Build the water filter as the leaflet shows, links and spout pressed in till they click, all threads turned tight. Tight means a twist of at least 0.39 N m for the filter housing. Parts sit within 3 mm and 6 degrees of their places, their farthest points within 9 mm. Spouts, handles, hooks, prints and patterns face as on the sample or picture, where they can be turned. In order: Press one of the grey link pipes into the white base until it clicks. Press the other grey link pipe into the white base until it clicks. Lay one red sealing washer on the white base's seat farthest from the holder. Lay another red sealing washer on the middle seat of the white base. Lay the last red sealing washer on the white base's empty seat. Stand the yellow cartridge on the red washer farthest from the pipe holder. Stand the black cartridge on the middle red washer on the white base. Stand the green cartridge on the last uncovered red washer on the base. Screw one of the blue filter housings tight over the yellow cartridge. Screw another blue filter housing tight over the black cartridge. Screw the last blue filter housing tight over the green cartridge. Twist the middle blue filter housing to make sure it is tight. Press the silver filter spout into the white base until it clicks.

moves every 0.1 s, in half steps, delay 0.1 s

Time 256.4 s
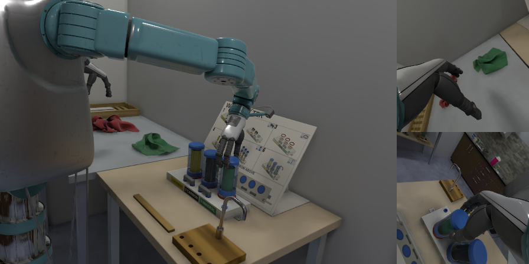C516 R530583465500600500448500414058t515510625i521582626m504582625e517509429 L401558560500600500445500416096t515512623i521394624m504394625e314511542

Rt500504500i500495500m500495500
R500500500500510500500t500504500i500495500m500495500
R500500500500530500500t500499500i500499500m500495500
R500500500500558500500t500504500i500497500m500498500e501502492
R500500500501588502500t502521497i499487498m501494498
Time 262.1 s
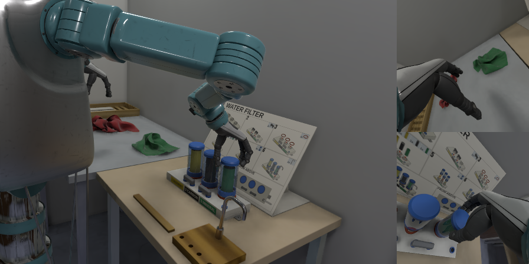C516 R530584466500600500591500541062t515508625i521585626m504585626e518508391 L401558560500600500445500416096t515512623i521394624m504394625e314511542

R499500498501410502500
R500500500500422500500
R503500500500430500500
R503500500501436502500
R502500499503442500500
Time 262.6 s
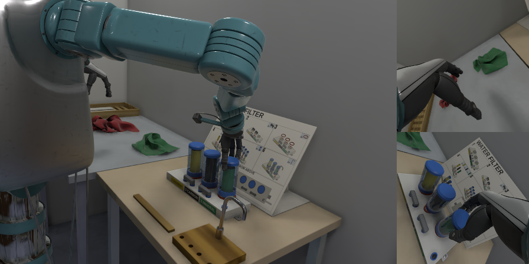C516 R530584466500600499536501593062t515508625i521585626m504585626e515504379 L401558560500600500445500416096t515512623i521394624m504394625e314511542

R502500499502446499500
R500500500499446498500
R498500501500442500500
R498500501500436500500
R497498500500434500500
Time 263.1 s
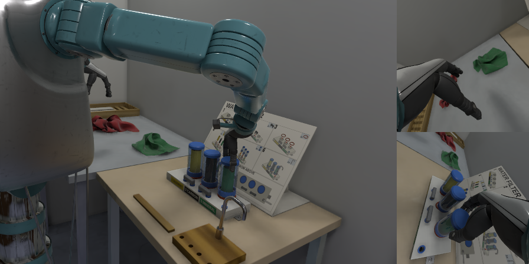C516 R530584466500600500485500599062t515508625i521585626m504585626e516504381 L401558560500600500445500416096t515512623i521394624m504394625e314511542

R497500500500422500500
R499500498500404500500
R500500500500392500500
R500500500500388500500e512520602
R500500500500388500500
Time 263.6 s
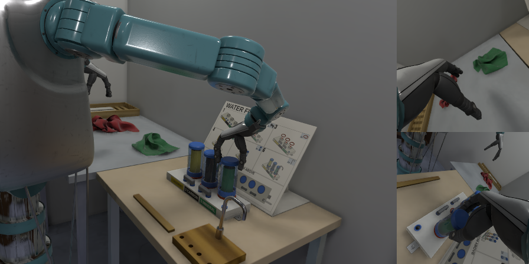C516 R530584465500600501417500556062t515508625i521585626m504585626e519509396 L402558560500600500445500416096t515512623i521394624m504394625e314511542

R500500500499388498500
R500502497499388498500e492504599
R502500499498388497500
R504498499498390497500
R504500499498390497500e490488553
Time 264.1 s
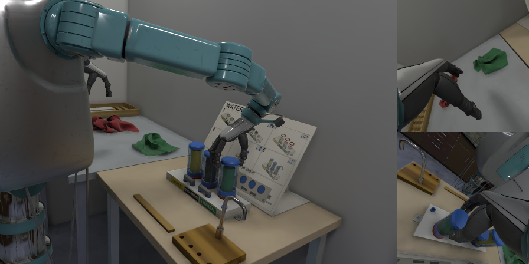C516 R530584465499600501409500458062t515508625i521585626m504585626e518512421 L402558560500600500445500416096t515512623i521394624m504394625e314511542

R504500499500400497500
R502500499499416498500
R502502499499446498500
hold
R500500500500496500500
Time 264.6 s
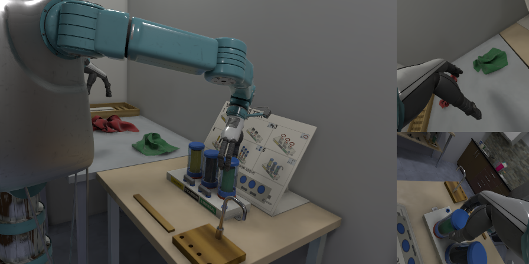C516 R531584465500600500459500409062t515508625i521585626m504585626e517509429 L401558559500600500445500416096t515512623i521394624m504394625e314511542

hold
Rm500499500
Rt500504500i500496500m500495500
hold
Rt500504500i500496500m500495500
Rt500504500i500495500m500495500
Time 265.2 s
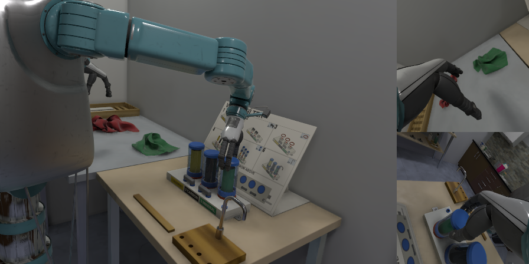C516 R530584465500600500459500409056t515511625i521583626m504581626e517509429 L401558560500600500445500416096t515512623i521394624m504394625e314511542

R500502500500512500500t500504500i500495500m500494500
R500502500500532500500t500499500i500495500m500494500
R500500500500562500500t500501500i500499500m500499500
R498500501500590500500t502517498i499490498m500495498e504506485
R498502501500606500500t503533493i499481496m500490497
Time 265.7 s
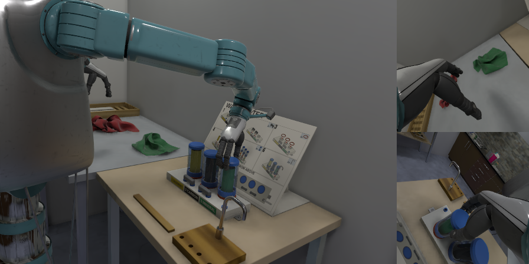C516 R530584465500600500439500421051t515511625i521578626m504577626e517511428 L401558559500600500445500416096t515512623i521394624m504394625e314511542

R498502501500610500500t504541487i499475493m500486495
R498500501500610500500t504540488
R498500501500610500500t504541487i499473492m500484495e512492413
R498500501502610499500
R498500501502610499500i498473493m501484496
